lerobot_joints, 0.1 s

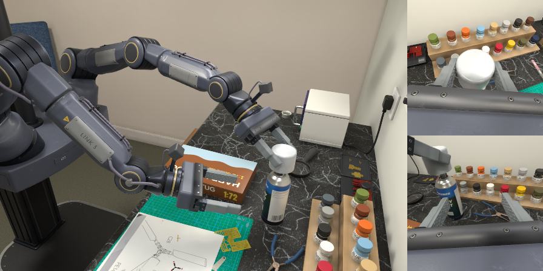R joints 0 54 -10 81 -40 -36 17, 759 -170 160, 92 34 -21, 34 -94 -1, 90. L joints -19 78 -3 22 -12 29 -5, 845 -48 206, 78 -31 -54, -37 -93 0, 59. Torso joints 458. Camera 885 -708 637, -30 80 -52, 93 36 2
{"right_j1.pos": -0.2, "right_j2.pos": 54.4, "right_j3.pos": -10.4, "right_j4.pos": 81.1, "right_j5.pos": -40.3, "right_j6.pos": -36.0, "right_j7.pos": 16.8, "right_grip.pos": 82, "left_j1.pos": -18.5, "left_j2.pos": 78.3, "left_j3.pos": -3.1, "left_j4.pos": 21.6, "left_j5.pos": -12.5, "left_j6.pos": 29.1, "left_j7.pos": -4.5, "left_grip.pos": 54, "t1.pos": 457.9}

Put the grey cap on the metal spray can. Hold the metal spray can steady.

{"right_j1.pos": -0.2, "right_j2.pos": 54.3, "right_j3.pos": -10.4, "right_j4.pos": 81.2, "right_j5.pos": -40.2, "right_j6.pos": -36.0, "right_j7.pos": 16.8, "right_grip.pos": 82, "left_j1.pos": -18.5, "left_j2.pos": 78.5, "left_j3.pos": -3.2, "left_j4.pos": 21.8, "left_j5.pos": -12.5, "left_j6.pos": 28.8, "left_j7.pos": -4.5, "left_grip.pos": 52, "t1.pos": 457.9}
